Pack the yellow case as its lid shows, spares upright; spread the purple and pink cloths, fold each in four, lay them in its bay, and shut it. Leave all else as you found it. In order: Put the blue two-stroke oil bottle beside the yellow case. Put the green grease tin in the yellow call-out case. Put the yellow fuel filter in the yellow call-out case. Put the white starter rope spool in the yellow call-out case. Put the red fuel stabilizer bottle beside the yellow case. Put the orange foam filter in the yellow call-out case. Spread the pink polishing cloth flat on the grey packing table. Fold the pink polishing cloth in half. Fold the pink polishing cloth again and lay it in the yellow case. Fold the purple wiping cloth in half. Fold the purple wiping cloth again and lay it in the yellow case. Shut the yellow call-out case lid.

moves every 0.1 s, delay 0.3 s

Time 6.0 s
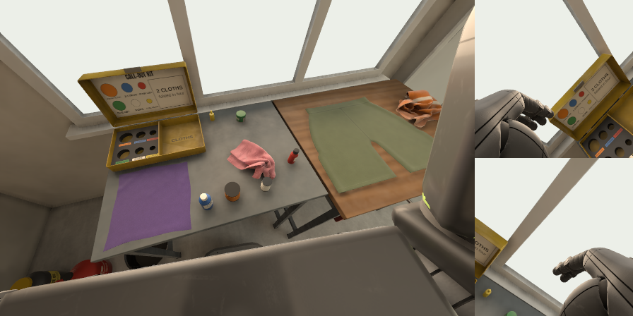C556 R487506363500600500484500599081t513490603i520589604m505590605r491533563l483532564e543484288 L401505316500600500516500401081t513510603i518411604m503410605r489410602l476412586e401490224 E491556

R501506500499499499500
R500522502497495496500
R498546505493489492500
R495574505489483488500
R493599502486475486500e508533540
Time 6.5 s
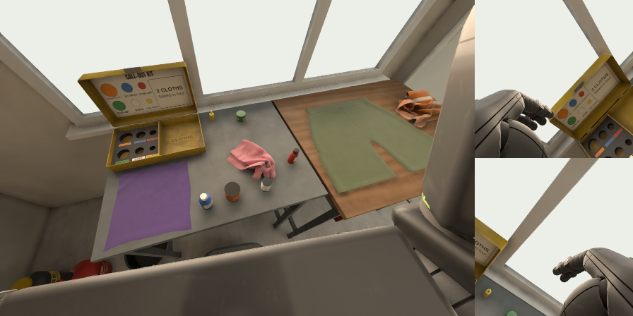C556 R487506363500600500484500599081t513489603i520589604m505590605r492533556l482533551e543485289 L401505316500600500516500401081t513510603i518411604m503410605r489410602l476412586e401490224 E491556

R492619492483468485500e512545547
R490632478482460486500e515557552
R489637461481453488500e516567550 L502499499
R488633444482448493500e518577547
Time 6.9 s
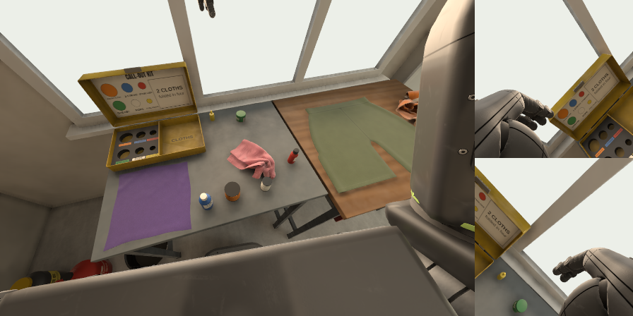C556 R486528365514599490468514594081t513489603i520589604m505590605r492533556l482533550e544491297 L401505316500600500516500401081t513510603i518411604m503410605r489410602l476412586e401490224 E491556

R487623428483445500500e520585540
R487608417485445507500e522590531
R487589412488447514500e523592521
R488569412491451519500e525588511 Le500500502
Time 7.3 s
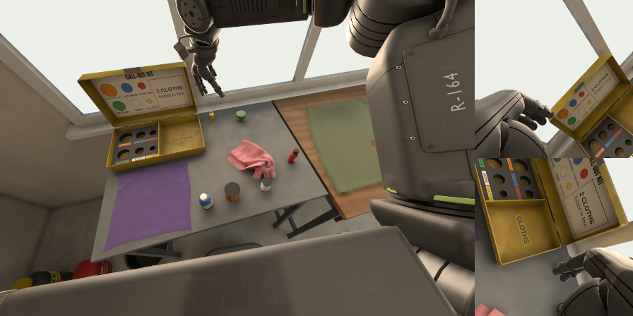C556 R483575354537591483431540560081t513489603i520589604m506590605r492533556l482533550e549512314 L401505316500600500516500401081t513510603i518411604m503410605r489410602l476412586e401490223 E491556

R489549416494457523500e524581502
R491532425497464524500e524573495
R493519436499471524500e522564490
R495510449500478521500e519553488
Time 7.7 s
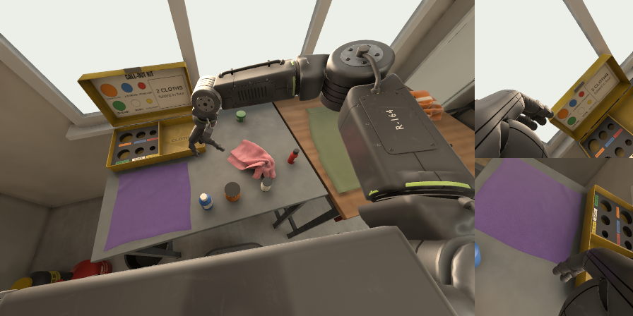C556 R478608325535593493406535500081t513489603i520589604m506590605r492533556l482533550e557542323 L401505316500600500516500401081t513510603i518411604m503410605r489410602l476412586e401490223 E491556

R497504463500485516500e514538489
R499501477500491511500e509524492
R500500488
hold
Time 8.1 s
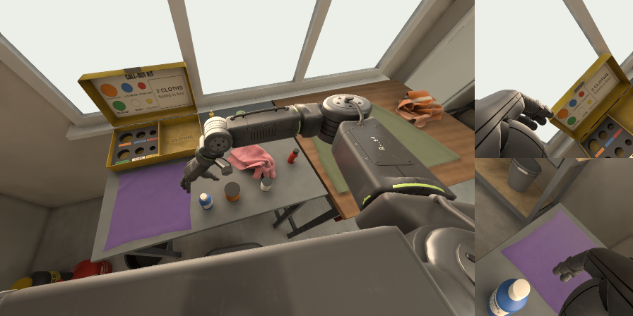C556 R474617303509600500407509463081t513489603i520589604m506590605r492533556l482533550e564564321 L401505316500600500516500401081t513510603i518411604m503410605r489410602l476412586e400490224 E491556

hold
hold
hold
hold
